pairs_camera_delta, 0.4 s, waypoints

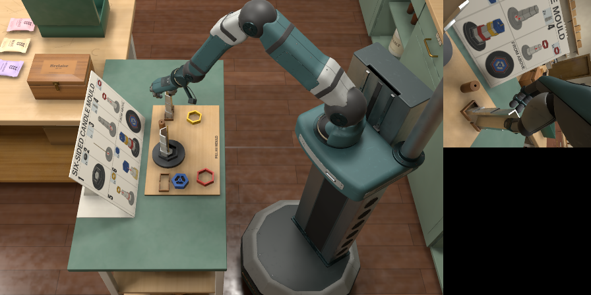R -205 -196 1700, -2 17 98, -100 0 -2, 22, tips 15 28 125, 24 65 125, 6 65 126. Base. Camera 1418, 2 -57 -82

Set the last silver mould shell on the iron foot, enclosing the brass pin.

position x=+0 y=+2 z=+3 rotation rx=+0.0 ry=-0.1 rz=+0.0 grip=-7 thumb thumb_x=+0 thumb_y=+7 thumb_z=+0 index index_x=+0 index_y=-5 index_z=+0 middle middle_x=+0 middle_y=-5 middle_z=+0
